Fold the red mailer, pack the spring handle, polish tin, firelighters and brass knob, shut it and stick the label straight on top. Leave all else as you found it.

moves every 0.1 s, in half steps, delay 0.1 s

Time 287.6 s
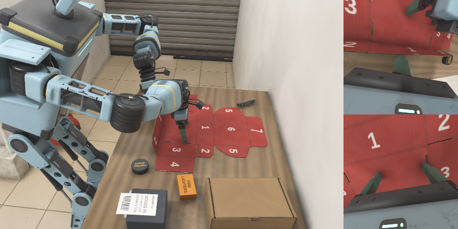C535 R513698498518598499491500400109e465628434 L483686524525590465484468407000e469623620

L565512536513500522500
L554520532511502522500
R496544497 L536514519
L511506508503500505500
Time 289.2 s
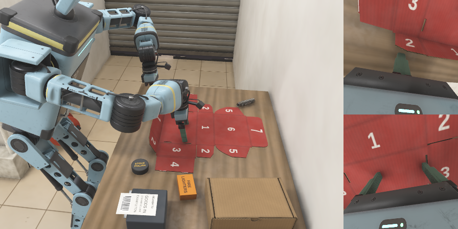C535 R513698498518598499491500400109e465628434 L477691555514598485489486402000e458617637

L583500496499500506500
L581496484501500508500e532490462
L571498460498500514500
L556498435494500515500
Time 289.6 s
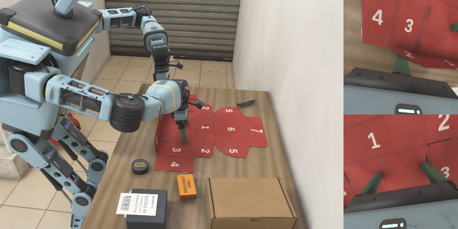C535 R513698498518598499491500400109e465628434 L493690554510598484489485402000e462616633

L530500418489502519500
L509506414487502518500
R496542497 L487516425484502510500e518520460
L470524441484500502500e504520484
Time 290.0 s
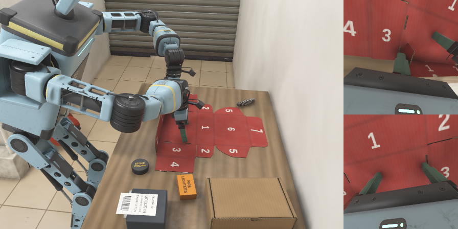C535 R513698498518598499491500400109e465628434 L499690537497597477491477403000e470619619

L461526460488500500500e499520496
L462522472492500501500
L478514485
L500506500
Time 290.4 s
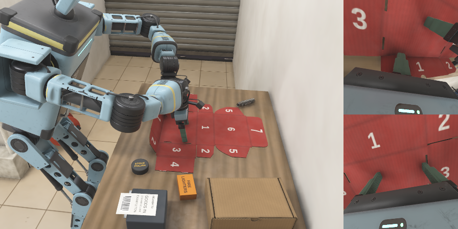C535 R513698498518598499491500400109e465628434 L491694528496595468491468406000e471623616

L527492522506500501500
L548480543512500502500
L552476556514500500500
L549480564515500496500
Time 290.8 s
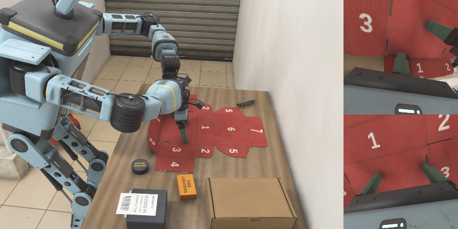C535 R513698498518598499491500400109e465628434 L495692532496596472491472405000e471621617

L555492563517500492500e496476514
L567504554518498490500e505480497
L579512540517498492500e514490476
L588514531519502497500
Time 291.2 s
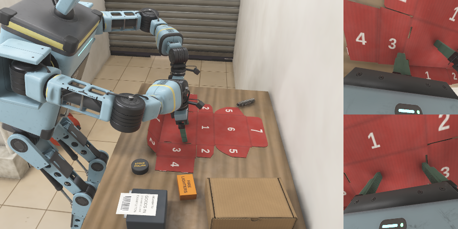C535 R513698498518598499491500400109e465628434 L507690545501599484490484402000e470616619

L593516530518506501500
L588518531516512502500
L586518537514516504500
L581520538513518506500
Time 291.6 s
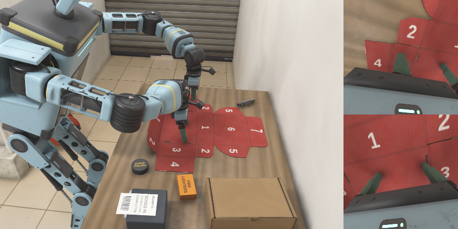C535 R513698498518598499491500400109e465628434 L526692552501600497485497401000e475617609

L562526531510516503500
L543532521508512503500
L525524512
L510512501502502500500
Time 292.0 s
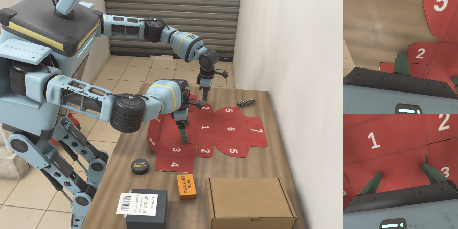C535 R513698498518598499491500400109e465628434 L539697559497600504474503403000e478622596

hold
hold
hold
hold
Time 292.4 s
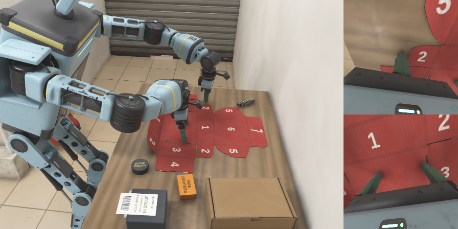C535 R513698498518598499491500400109e465628434 L540698559497600505473504404000e478623594

hold
L502506498
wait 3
L504504501
L504510499
L503514496
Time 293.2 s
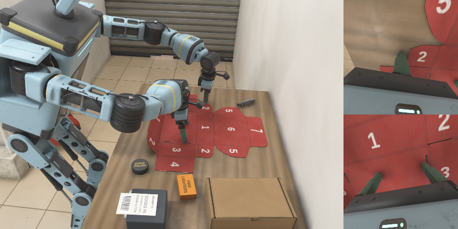C535 R513698498518598499491500400109e465628434 L540699559497600505473504404000e478623594

L501514496
L502514498
L504504501
hold
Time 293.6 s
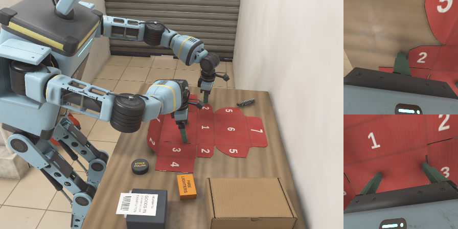C535 R513698498518598499491500400109e465628434 L539700559498600505473504404000e478624594

hold
hold
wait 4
L502502498498502500500
L503502496
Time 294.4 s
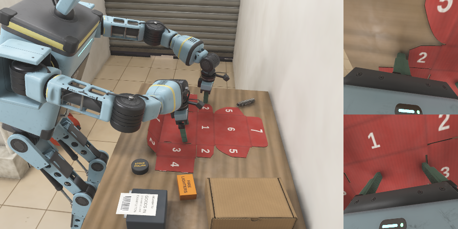C535 R513698498518598499491500400109e465628434 L539700559497600505473504404000e478624594

L503502494500500500500
L503504492
L503504492
L503504494
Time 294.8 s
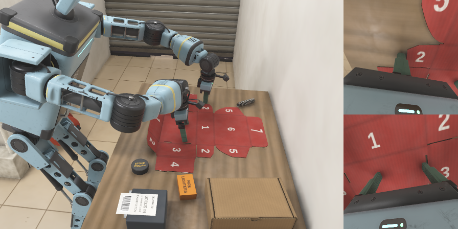C535 R513698498518598499491500400109e465628434 L539700557498600504473503404000e478623594

L503504494
L503504492
L503504492
hold
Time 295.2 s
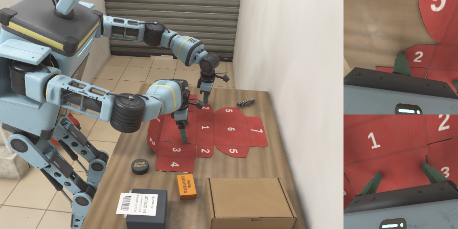C535 R513698498518598499491500400109e465628434 L539700556498600504473504404000e478624593

hold
L503506494
L503506494498500498500
L505506495496500487500
L505504495493502477500
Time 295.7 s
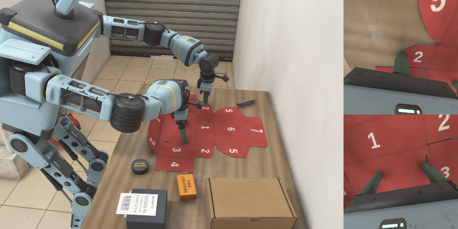C535 R513698498518598499491500400109e465628434 L539700556500600504473504404000e478624594

L503502494490502472500
L503500492490500472500
L503500492490500472500
L503498492490502470500e485490548
